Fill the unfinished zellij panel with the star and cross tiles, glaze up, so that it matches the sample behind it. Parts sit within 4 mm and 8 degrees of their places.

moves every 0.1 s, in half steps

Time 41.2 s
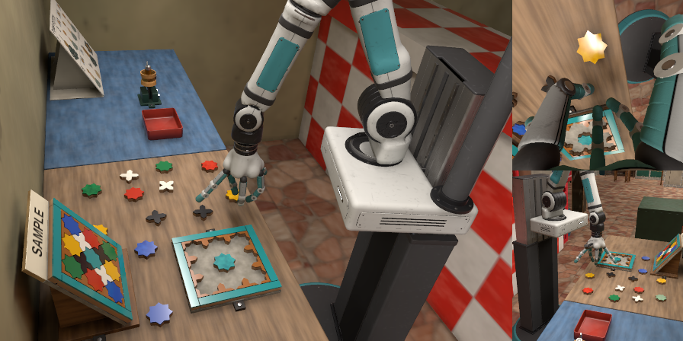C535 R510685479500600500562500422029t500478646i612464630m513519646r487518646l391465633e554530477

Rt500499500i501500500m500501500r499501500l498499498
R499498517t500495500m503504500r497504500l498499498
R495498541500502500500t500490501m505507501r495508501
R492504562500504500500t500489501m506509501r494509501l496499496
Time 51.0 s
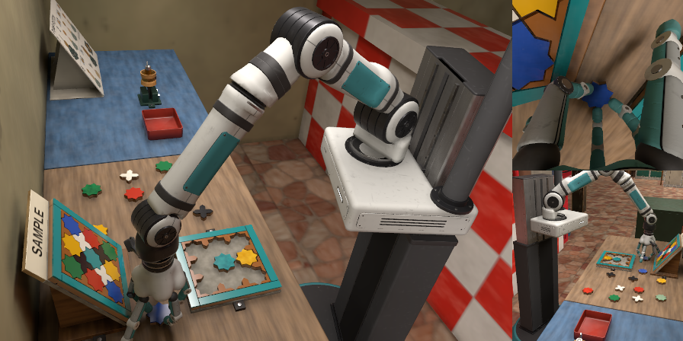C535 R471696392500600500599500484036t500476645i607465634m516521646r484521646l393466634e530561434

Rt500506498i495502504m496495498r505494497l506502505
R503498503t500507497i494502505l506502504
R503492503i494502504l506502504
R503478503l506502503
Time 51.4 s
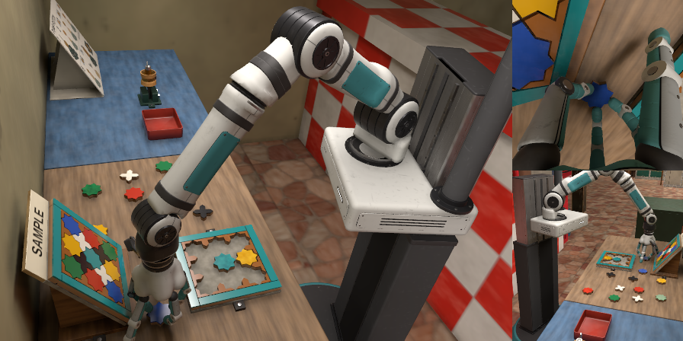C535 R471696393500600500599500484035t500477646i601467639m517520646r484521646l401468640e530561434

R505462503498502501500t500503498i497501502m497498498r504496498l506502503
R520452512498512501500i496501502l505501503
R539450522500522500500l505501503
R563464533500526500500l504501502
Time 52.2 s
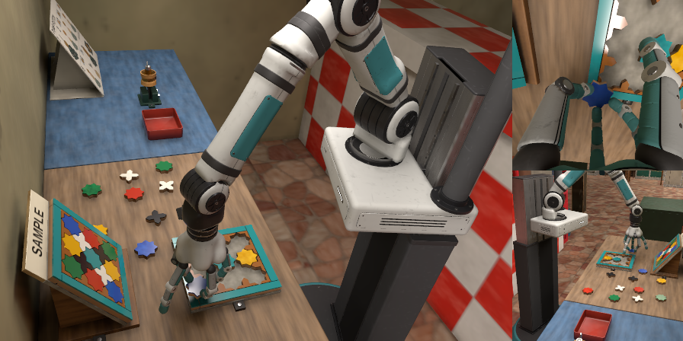C535 R493685404499600500590501457035t500477645i591470644m517520646r484520646l410471645e545543442

R585498548499526498500
R585498548500526500500t500506497r506495497
R585500548502526499500
R579504543502528499500
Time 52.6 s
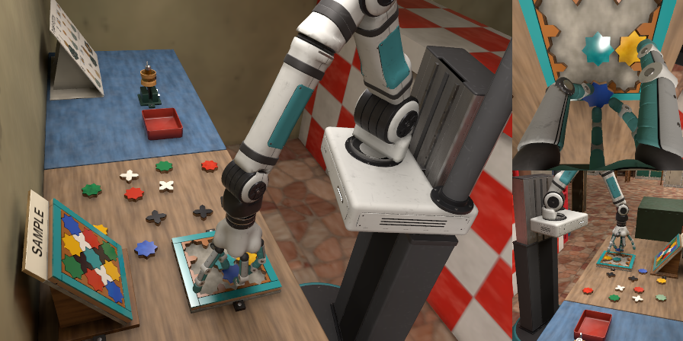C535 R509685413499600500582500443034t500477646i590471645m517521646r484520646l410471645e553536447

R566510538500526500500
R549514530500524500500
R532512520499520498500t500504498m496497498r505496497
R516508510t500503499i500500499r504497498
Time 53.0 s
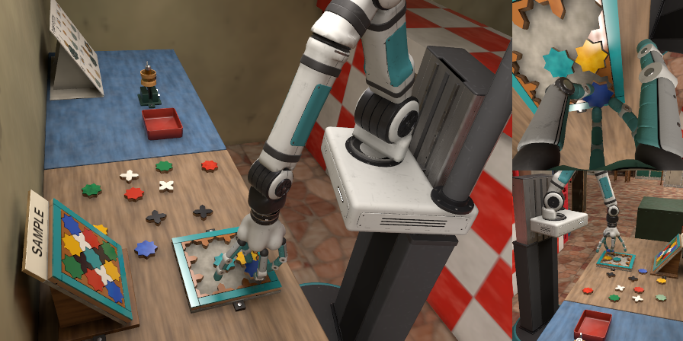C535 R521687420499600500569500428034t500477645i590471645m517521646r484520646l410471645e557533449

R505502503502504499500i501500499
Ri501500499l499500500
hold
hold
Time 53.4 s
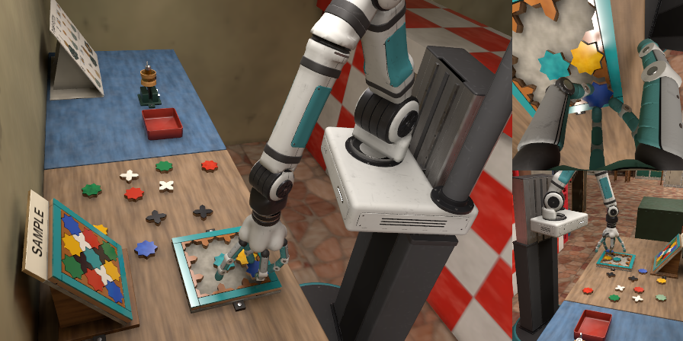C535 R522688421500600500567500426034t500477646i590471644m517521646r484520646l409470645e557534449

R500504503
R497510503
R497514503
R498516501498500501500
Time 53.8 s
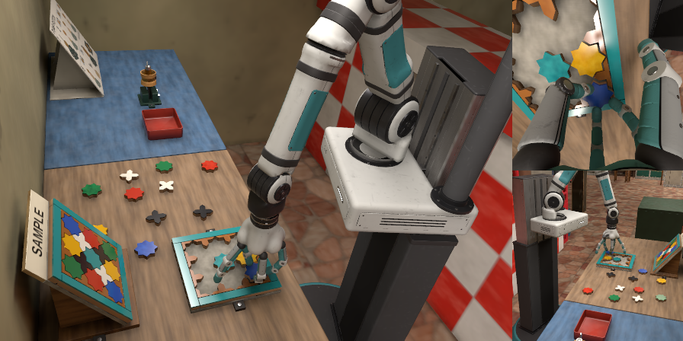C535 R522690421500600500567500426034t500477646i590471644m517521646r484520646l409470645e555535447

R501516502
R501512502i501500500m496498498
Rt500500499i506498497m498500499r502499499l494498497
R501500502t500494500i513496492m501504500r499504500l487496492
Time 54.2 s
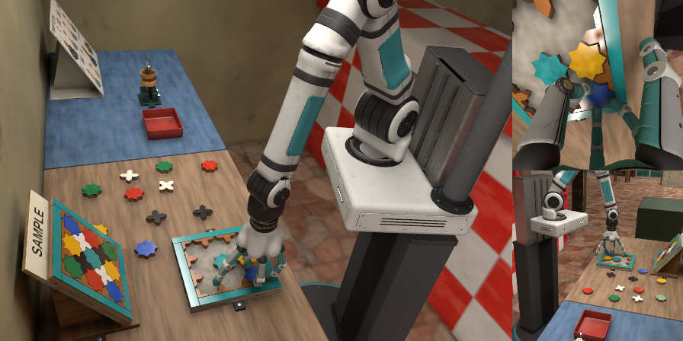C535 R522693421500600500567500426035t500477645i594470643m517521646r484520646l406470643e553537446

Rt500489501i513496492m503507501r497507500l482494488
Ri513496491r496507501l485495488
Ri510496492l489497491
Ri508497493
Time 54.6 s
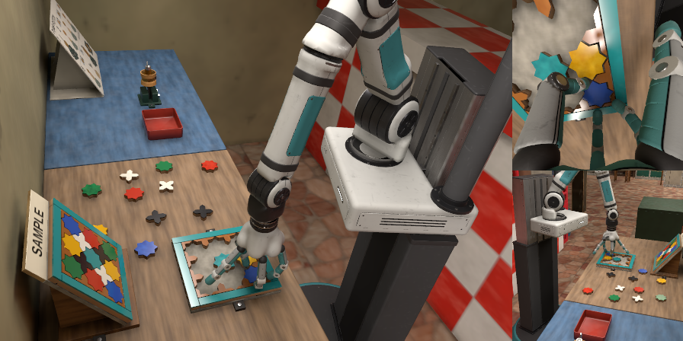C535 R522693421500600500567500426050t500467647i607465634m519527647r481527647l391465633e553537446

hold
hold
Rl497499497
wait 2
R501482502t500499500m501501500r499501500
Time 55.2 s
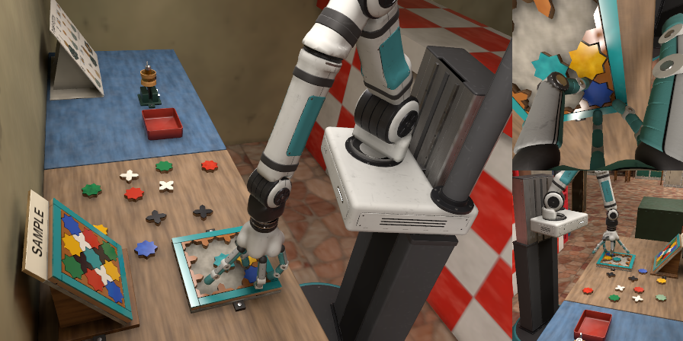C535 R522693421500600500567500426052t500466647i612463629m520527647r480527647l388464630e553537446

R498464501500502500500
R482458507500512500500
R459464514500524500500
R432478519500530500500
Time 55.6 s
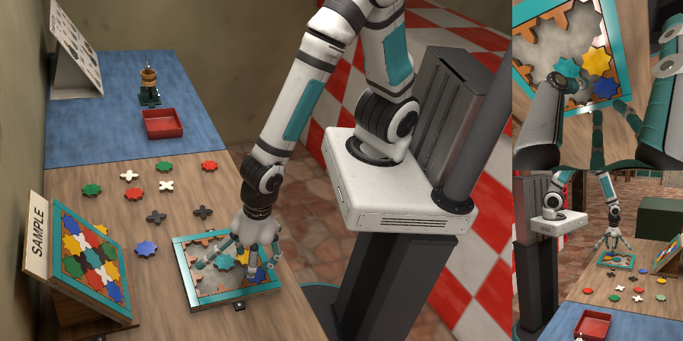C535 R515685422500600500558500418054t500465647i612463629m521528647r479528647l388464630e556533451

R413492521500530500500
R406498525500530500500
R406498525500530500500
R406498525501528502500
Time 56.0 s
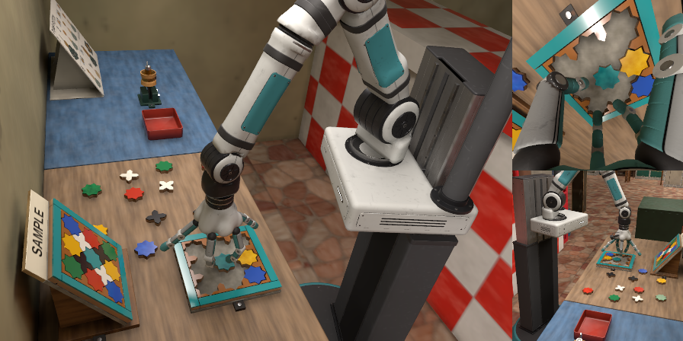C535 R495685427500600500538500408054t500465647i612463629m521528647r479528647l388464630e547537453

R407498524501528502500
R407498524501530502500
R407498526500530500500
R407498526498528501500
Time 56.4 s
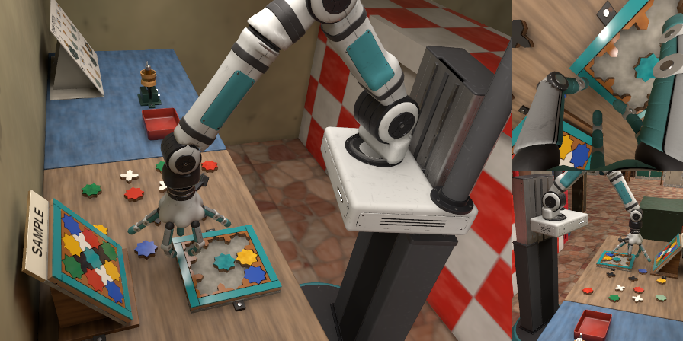C535 R474685432501600500517500401054t500465647i612463629m521528647r479528647l388464630e537543455

R409500525500528503500
R416510522501530502500
R429518518501530502500
R449520514500526503500
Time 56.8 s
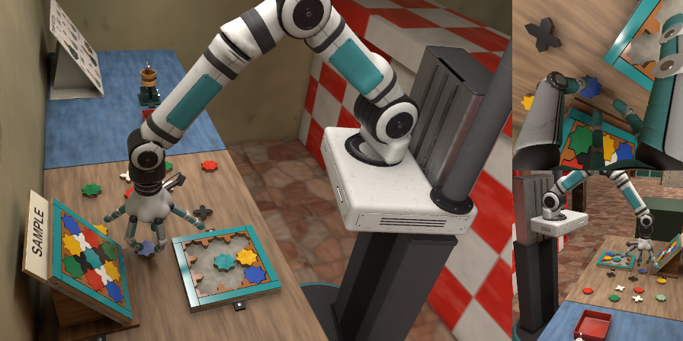C535 R457688436500600500495500400054t500465647i612463629m521528647r479528647l388464630e527552457

R468514509498522501500
R484508506
R495502504501504502500
hold
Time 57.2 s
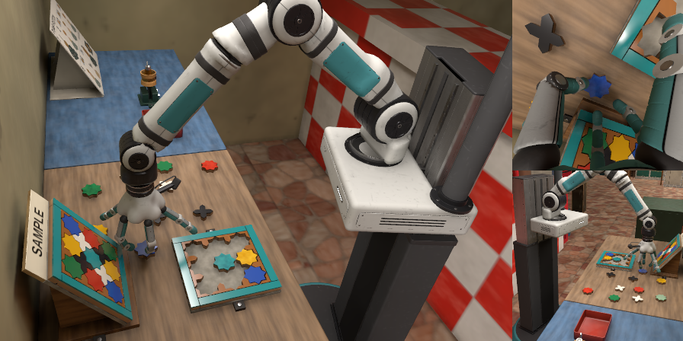C535 R454690437500600500488500401054t500465647i612463629m521528647r479528647l388464630e524555457

hold
R505504503
R505510503
R507518505
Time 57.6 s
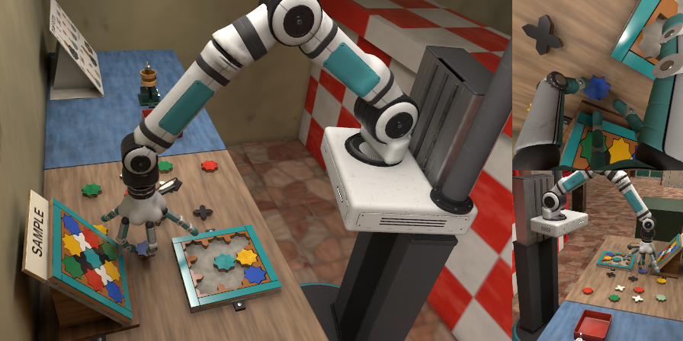C535 R454691437500600501488501401054t500465647i612463629m521528647r479528647l388464630e524556457

R505522503t500502500m499498500r502498500l499499499
R504522502t500505500m497495500r504495500
R501518502t500508500m495493500r505493500
R503510503t500510500m493491500r506491500
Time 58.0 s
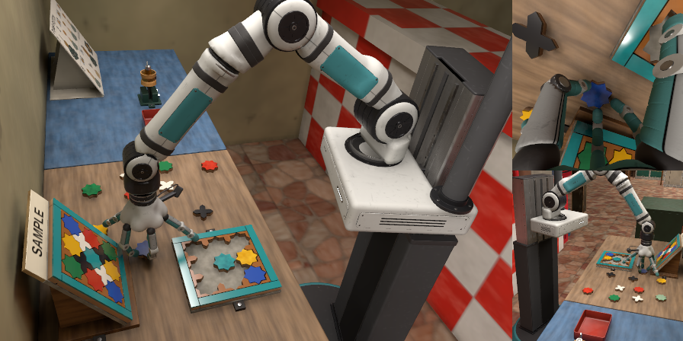C535 R455696437500600501488501401042t500471647i612463629m517523647r483523647l388463630e522558456

Rt500505500m496496500r504495500
Rt500499500m496495500r500500499
Rt500503499m498497499r503495498
Rt500507497i497501503m496495497r505493496l502501502
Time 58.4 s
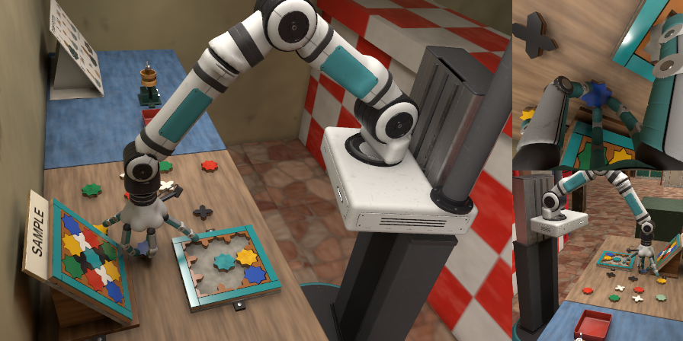C535 R455696437500600500488500401035t500474647i612463629m515519647r484521647l387463629e522558456

Rt500509496i494502505m495494496r507492496l505502505
Rt500510496m495494496r507491496l507503506
Ri494502505l507502506
Ri494502505l506502505
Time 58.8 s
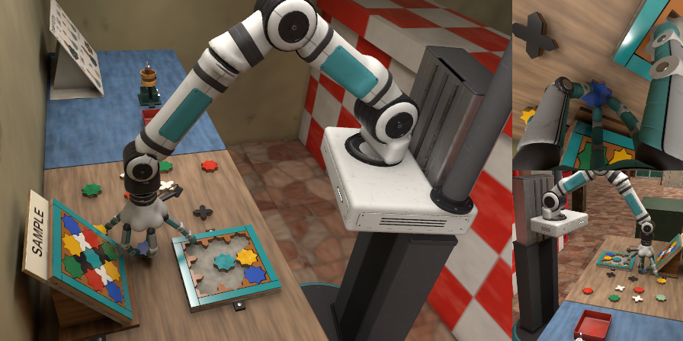C535 R455696437500600500488500401035t500475646i606466635m515519647r484522647l394466636e522558456

R501498502i494502504m494494496l506502505
R501492502i494502504
R501478502t500508497i494502504m495495497r506492496
R507462502t500506497i493502504m496496497r506493496
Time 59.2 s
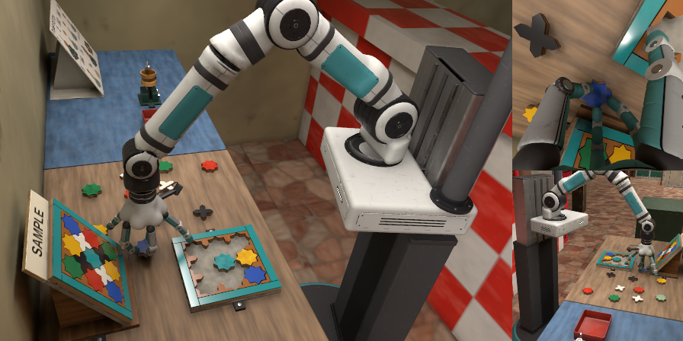C535 R455693437500600500488500401034t500476647i598468640m515518647r484521648l399467640e522557456

R528452502500498500500i493502504
R551452504500496500500i494502503
R578464505500494500500
R598482504499494498500
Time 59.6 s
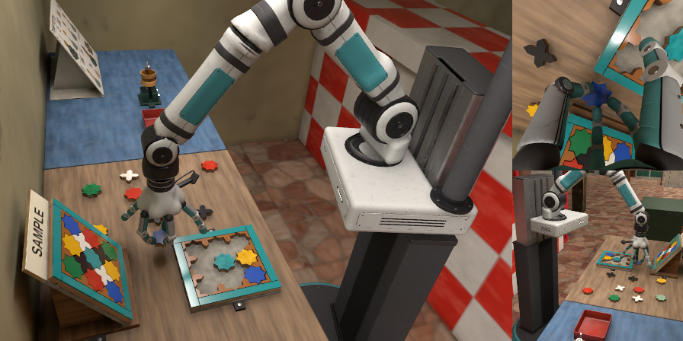C535 R468685438499600500491500400034t500475646i592470644m515518646r484521647l400468640e531547458

R598498504499494498500
R585508504500496500500
R562514502500496500500
R541514502499496498500
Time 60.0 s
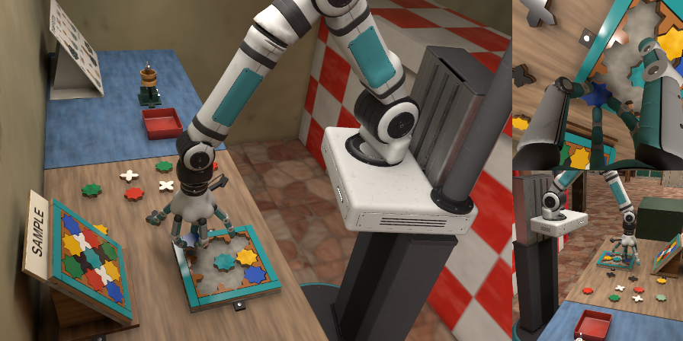C535 R484687438499600500494500400034t500475646i591470644m515518646r484521647l400468640e539541458

R521508503
hold
hold
hold
R500504500500496500500
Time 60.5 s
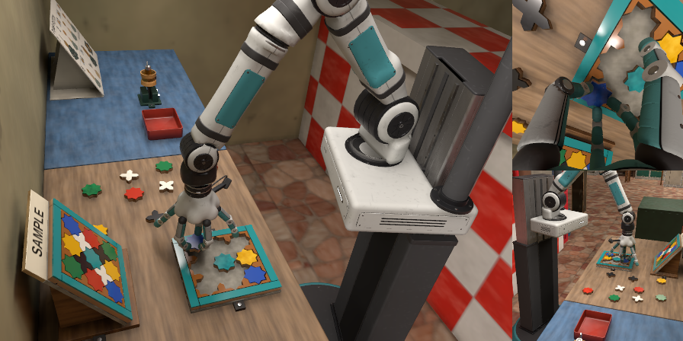C535 R485688438500600500495500400034t500475646i591470644m515518646r484521647l400468640e539541458

R499510498500494500500
R500516500
R501516502
R501514502
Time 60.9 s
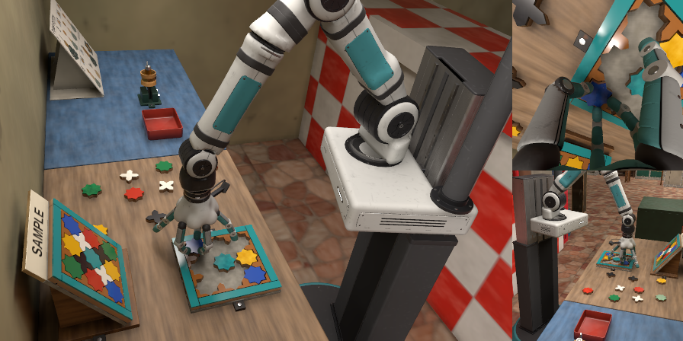C535 R485692438500600500498500400034t500475646i591470644m515518646r484521647l400468640e537543457

R501512502m495497498
Rt500503498i505499498m498500499r503497497l497499497
Rt500496500i512496493m502505500r499502499l492497493
R503498503t500491500i517495489m504509500r497506499
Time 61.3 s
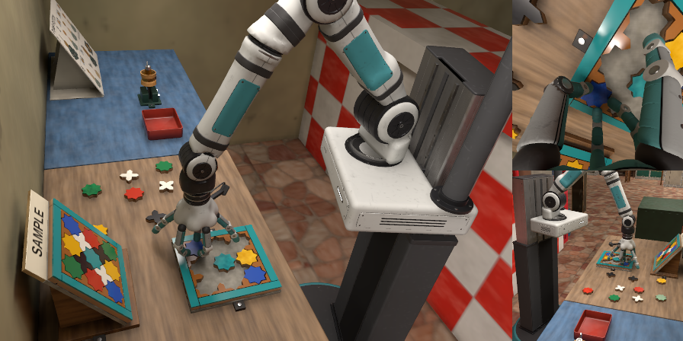C535 R485693438500600500498500400037t500474646i599468640m516520646r484522646l396466636e536544456

Rt500491501i516495488m505509501r496506500l490497491
Rl493498494
Rt500498500
hold
hold
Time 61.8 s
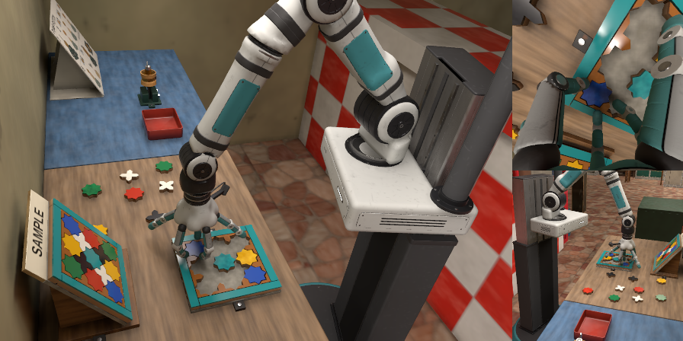C535 R485693438500600500498500400052t500466647i612464630m520528647r480527647l387463629e536544456

hold
R501482502t500499500r499501500
R497464503500498500500
R481456511500496500500
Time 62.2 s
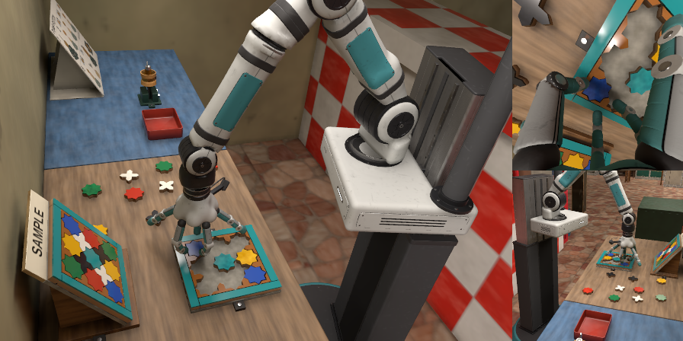C535 R484688438500600500498500400053t500465647i612464630m520528647r479528647l387463629e538542457

R456462522500492500500
R431478533500490500500
R410492539500492500500
R400498537500492500500
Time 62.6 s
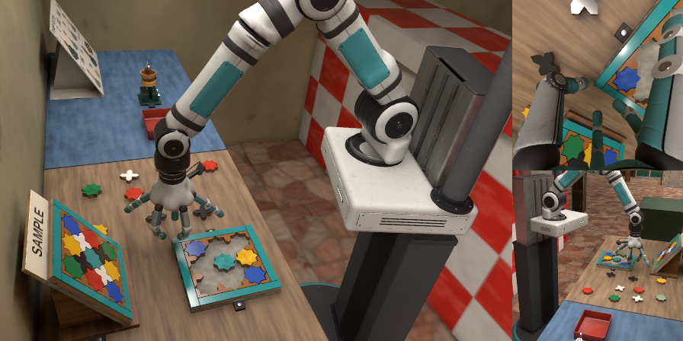C535 R468685445500600500505500400054t500465647i612464630m520528647r479528647l387463629e534544461

R398498534501490502500
R397498530501490502500
R396498523500492503500
R394498514498492501500
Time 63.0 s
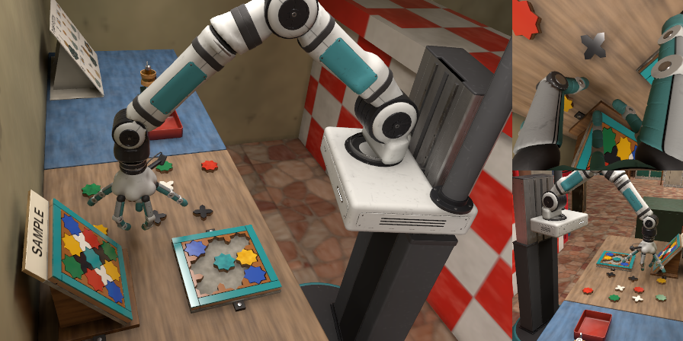C535 R445685450500600500512500401054t500465647i612464630m520528647r479528647l387463629e523554464

R396500507498490501500
R407510498501490502500
R420520492501492502500
R441520490500492503500
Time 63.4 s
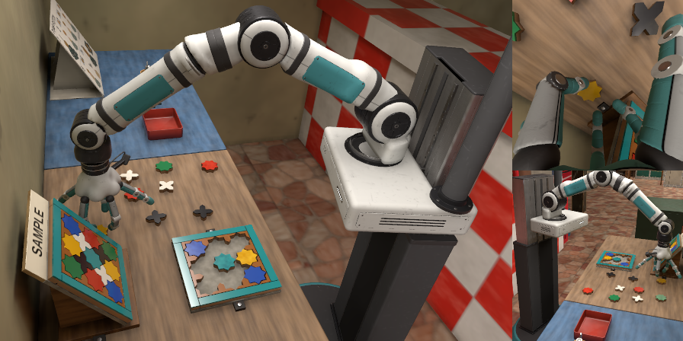C535 R425688449501600500518500402054t500465647i612464630m520528647r479528647l387463629e512570463

R464514491500494503500
R485506497
R497502500
R501498502498500501500
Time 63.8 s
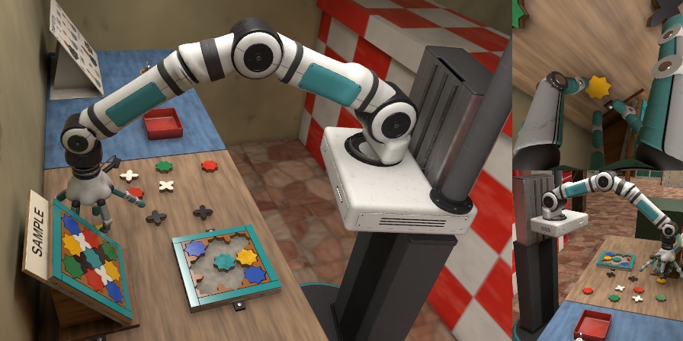C535 R422689448500600500520500402054t500465647i612464630m520528647r479528647l387463629e510576463

hold
hold
R504516502
R507530502t500502500m499498500r501499500
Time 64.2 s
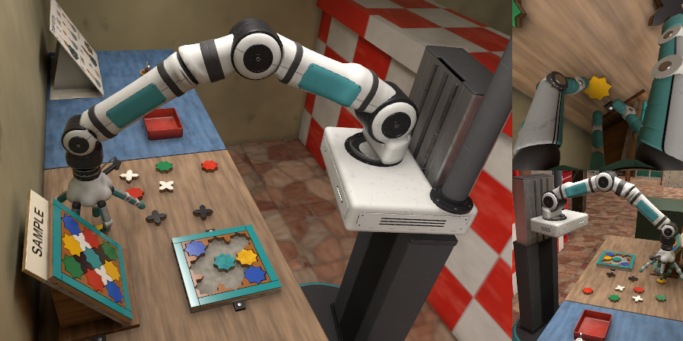C535 R422692448500600500521500402054t500465647i612464630m520528647r479528647l387463629e509576463

R505532503t500505500m497495500r503496500
R503522503t500508500m495493500r505493500
R503512503t500510500m493491500r507491500
Rt500505500m496495500r505494500
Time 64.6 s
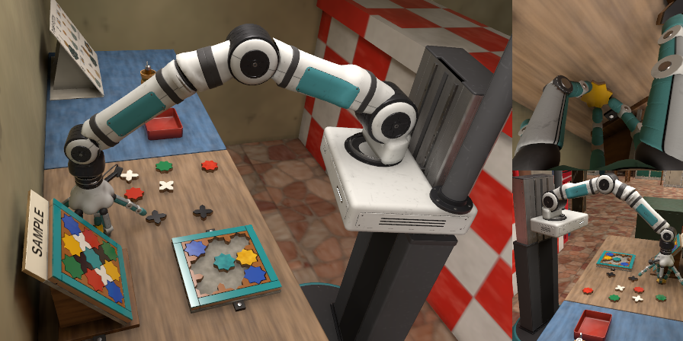C535 R422696448500600500521500402039t500473647i612464630m516521647r483523647l387463629e508579462

Rt500499500m496496500r500500499
Rt500502498m498498498r502498498l501500501
Rt500506497i496501504m496496497r504495497l505501504
R501500502t500508497i494502505m496495496r505494497l506502505
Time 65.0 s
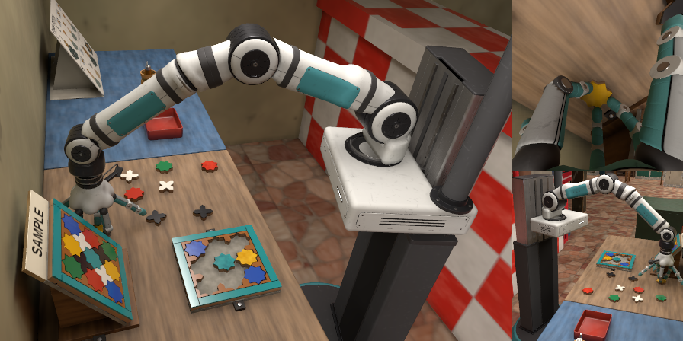C535 R422696448500600500521500402035t500475646i611464631m515519647r484522647l390464631e508579462

Rt500508497i494502505l506502505
Ri494502505r505493497l506502505
Ri494502505m495495497l506502505
R501498502i494502504l506502504
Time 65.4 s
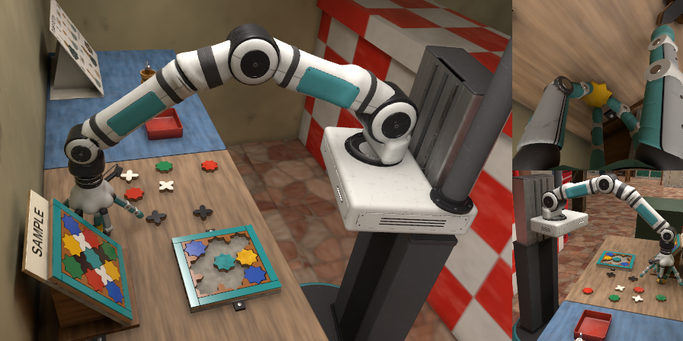C535 R422696448500600500521500402035t500475646i603467637m515519646r484522647l397466637e508579462

R501492502i494502504l506502504
R501478502t500506497i495502503m496496497r505494497l506502504
R505460503500498500500t500504498i494502504m497497498r504495498l507502504
R525452508500492500500l507502504
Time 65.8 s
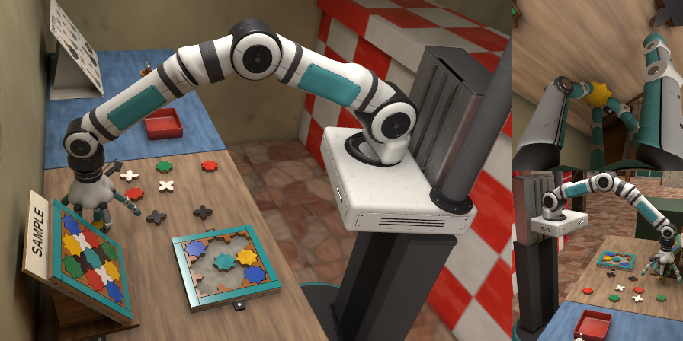C535 R422692448500600500521500402035t500475646i597469641m515519646r483522647l403468641e509577463

R549450511500484500500i496501502l506502503
R576464509500482500500i499500500
R596480502500482500500
R604492490500482500500i498501501
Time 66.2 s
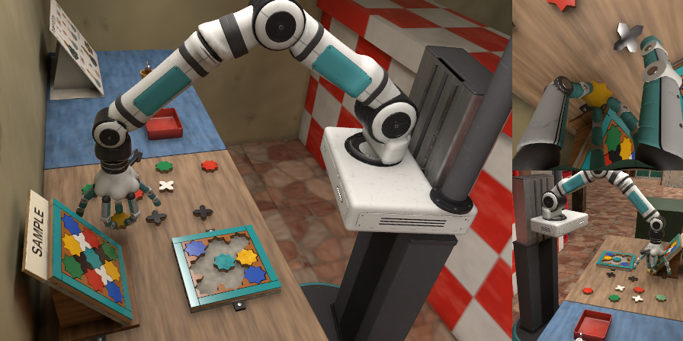C535 R440685449499600500534500406034t500475646i594469643m515518646r484521647l409470644e518561463

R604496480500482500500
R600498470500482497500i497501502l501501501
R598498464500482497500t500505498i497501501m496496498r505495497
R596498458499482498500i498500500m496497498r504496497
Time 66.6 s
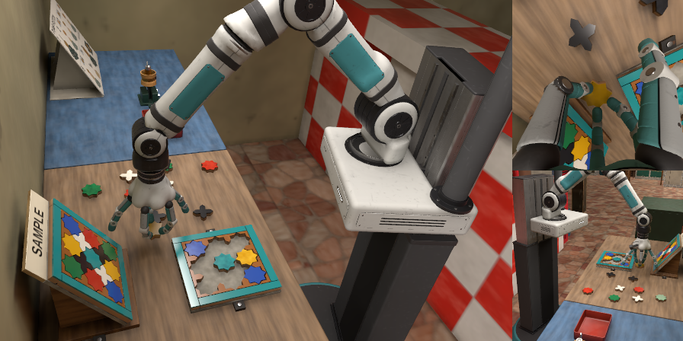C535 R461685442499600500547500412034t500475646i590471645m515518646r484521647l409471645e528549460

R596498455500482500500
R593498452500482500500
R589500448499482498500i501500500
R581504450500482497500
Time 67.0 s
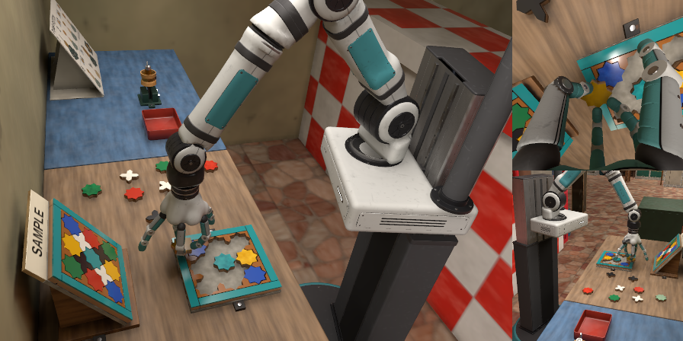C535 R481685431499600500558500419035t500475646i590470644m515518646r483522646l410471645e538542456

R569510457500482497500
R549512469499484498500
R533512480500486500500
R516508491500492500500
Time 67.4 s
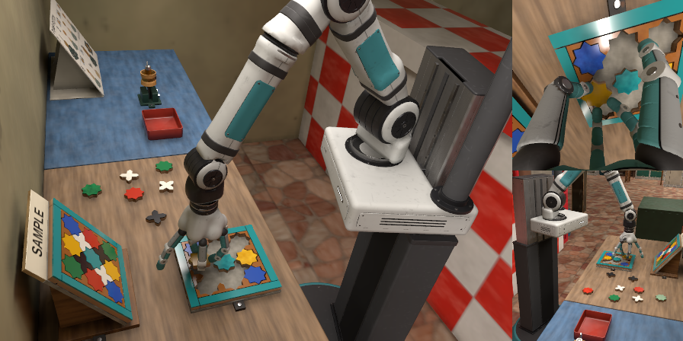C535 R490688424500600501567501426035t500475646i591471644m515518646r483522646l410471645e541541451

hold
hold
hold
R503502503498496501500
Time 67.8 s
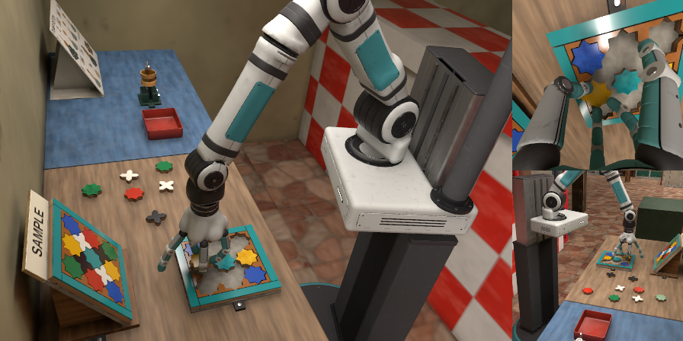C535 R490688424500600500568500426035t500475646i591471645m515518646r483522646l410471645e541541451

R504508502498492501500
R504514502
R501516502
R498514501
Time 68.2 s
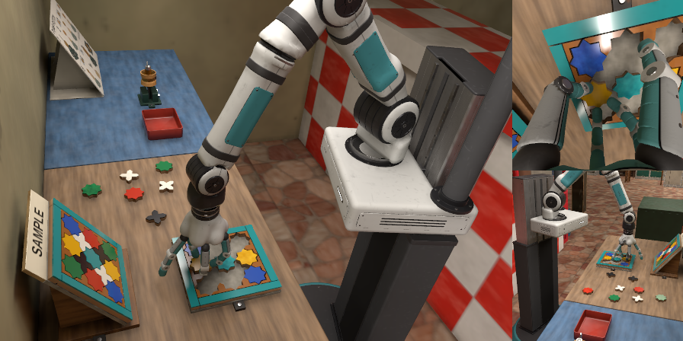C535 R490692424499600500570500429035t500475646i590471645m515518646r483522646l410471645e540543450

R501512502t500504498m497497498l499499499
Rt500501499i506498497m499500499r502498499l494498496
Rt500495500i515495491m502505500r499503500l487495492
R501498502500500500500t500492501i517495489m505509501r497506500l482494489
